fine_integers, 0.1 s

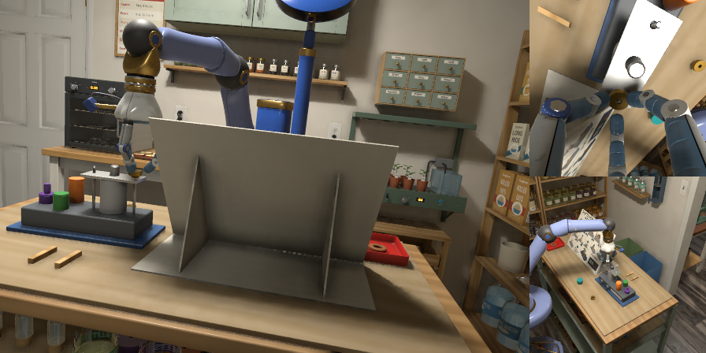R 593 73 166, 0 0 -100, -96 -28 0, 25, tips 0 -19 146, 17 11 147, -20 10 147. Base. Camera 1144 657 313, -87 -45 -18, -47 88 11
59276,7315,16584,25127,-18800,53,2488,0,-1934,14559,1667,1093,14688,-1963,1003,14728,0,0,0

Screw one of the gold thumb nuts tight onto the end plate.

59312,7319,16637,28893,-12167,19,2678,0,-2000,14555,1771,1145,14642,-2081,1065,14732,-9,0,0
